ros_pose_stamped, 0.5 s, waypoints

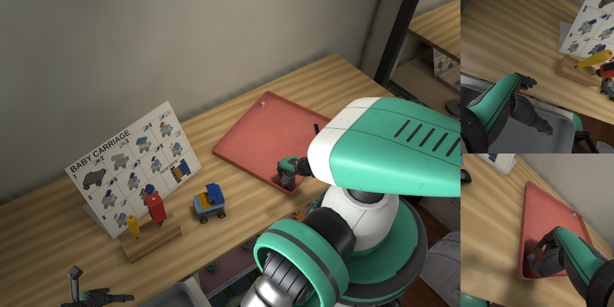R 348 -212 38, 0 0 -100, 97 -22 1, 12, tips 15 28 124, 15 66 125, 6 43 74, -10 40 66, -21 39 59. L 382 479 151, -20 -74 -64, -77 -29 57, 96, tips 15 12 123, 21 -106 124, 4 -106 125, -13 -107 122, -28 -104 102. Base. Camera -112 535 1225, 45 -45 -77, -71 -70 0
right_pose: {position: {x: 0.3483, y: -0.2117, z: 0.0382}, orientation: {x: 0.783, y: 0.623, z: 0.000, w: 0.003}}
right_gripper: {position: 0.0121}
right_thumb: {thumb_x: 0.0150, thumb_y: 0.0275, thumb_z: 0.1240}
right_index: {index_x: 0.0153, index_y: 0.0659, index_z: 0.1253}
right_middle: {middle_x: 0.0063, middle_y: 0.0434, middle_z: 0.0744}
right_ring: {ring_x: -0.0097, ring_y: 0.0403, ring_z: 0.0661}
right_little: {little_x: -0.0214, little_y: 0.0385, little_z: 0.0593}
left_pose: {position: {x: 0.3821, y: 0.4792, z: 0.1508}, orientation: {x: 0.797, y: -0.431, z: 0.098, w: 0.413}}
left_gripper: {position: 0.0960}
left_thumb: {thumb_x: 0.0151, thumb_y: 0.0120, thumb_z: 0.1231}
left_index: {index_x: 0.0211, index_y: -0.1057, index_z: 0.1242}
left_middle: {middle_x: 0.0040, middle_y: -0.1062, middle_z: 0.1253}
left_ring: {ring_x: -0.0125, ring_y: -0.1069, ring_z: 0.1215}
left_little: {little_x: -0.0281, little_y: -0.1044, little_z: 0.1022}
base: {forward: 0.0000, left: 0.0000, turn_left: 0.000}

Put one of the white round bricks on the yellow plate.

right_pose: {position: {x: 0.3484, y: -0.2117, z: 0.0277}, orientation: {x: 0.782, y: 0.623, z: 0.000, w: 0.004}}
right_gripper: {position: 0.0036}
right_thumb: {thumb_x: 0.0151, thumb_y: 0.0330, thumb_z: 0.1240}
right_index: {index_x: 0.0154, index_y: 0.0577, index_z: 0.1253}
right_middle: {middle_x: 0.0062, middle_y: 0.0435, middle_z: 0.0746}
right_ring: {ring_x: -0.0098, ring_y: 0.0406, ring_z: 0.0656}
right_little: {little_x: -0.0212, little_y: 0.0385, little_z: 0.0593}
left_pose: {position: {x: 0.3823, y: 0.4792, z: 0.1505}, orientation: {x: 0.797, y: -0.431, z: 0.098, w: 0.413}}
left_thumb: {thumb_x: 0.0150, thumb_y: 0.0120, thumb_z: 0.1231}
left_index: {index_x: 0.0211, index_y: -0.1056, index_z: 0.1242}
